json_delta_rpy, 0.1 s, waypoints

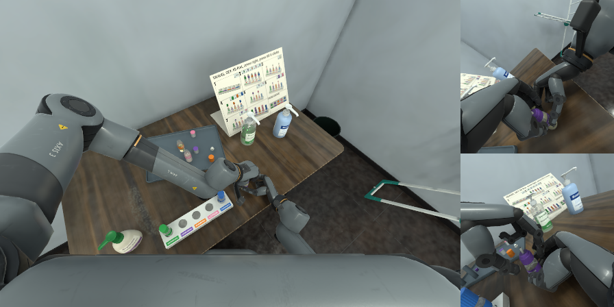R 419 -69 40, 24 88 -40, 97 -26 1, 21, tips 16 26 124, 25 64 126, 6 63 125, -14 43 57. L 413 -66 76, 7 3 -100, -58 81 -2, 37, tips 17 -20 123, 26 -74 125, 6 -74 124, -13 -40 67. Base. Head 0 57. Camera 120 0 727, 55 0 -84, 0 -100 0

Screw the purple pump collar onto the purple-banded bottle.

{"right": {"position": {"x": -0.3, "y": -0.5, "z": 0.1}, "rotation": {"roll": 0.0, "pitch": 0.0, "yaw": 0.1}, "grip": 0.07, "thumb": {"thumb_x": 5.9, "thumb_y": 43.0, "thumb_z": -19.6}, "index": {"index_x": -2.0, "index_y": -25.9, "index_z": -10.5}, "middle": {"middle_x": 0.0, "middle_y": -22.5, "middle_z": -11.2}, "ring": {"ring_x": 0.1, "ring_y": -0.4, "ring_z": 0.0}}, "left": {"position": {"x": 1.1, "y": 1.0, "z": 0.4}, "rotation": {"roll": 0.1, "pitch": -0.1, "yaw": -0.2}, "grip": 0.40, "thumb": {"thumb_x": 0.2, "thumb_y": 0.4, "thumb_z": 0.0}, "index": {"index_x": -0.1, "index_y": -0.1, "index_z": 0.0}, "middle": {"middle_x": 0.0, "middle_y": -0.5, "middle_z": 0.0}, "ring": {"ring_x": -0.2, "ring_y": 0.3, "ring_z": 0.1}}, "base": {"forward": -0.1, "left": 0.0, "turn_left": 0.0}, "head": {"pan": -0.7, "tilt": -0.7}}
